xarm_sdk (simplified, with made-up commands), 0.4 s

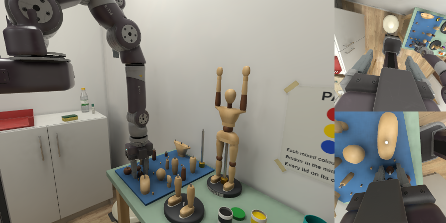R 326 -192 22, 0 0 -100, -98 18 0, 34. L 400 104 490, 0 0 -100, 0 -100 0, 94. Base. Camera 24 -757 400, 60 77 -21, 79 -61 0
right.set_servo_cartesian([325.6, -192.4, 21.8, 180.0, -0.1, -100.3])
right.set_gripper_position(310)
left.set_servo_cartesian([400.4, 103.9, 490.2, -180.0, 0.1, 0.0])
left.set_gripper_position(850)
base.move(0.0, 0.0, 0.0)

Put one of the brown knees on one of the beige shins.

right.set_servo_cartesian([326.2, -192.5, 22.0, 180.1, -0.2, -100.3])
right.set_gripper_position(3)
left.set_servo_cartesian([400.5, 103.9, 490.2, -180.0, 0.2, 0.0])
base.move(-0.2, -0.1, 0.0)
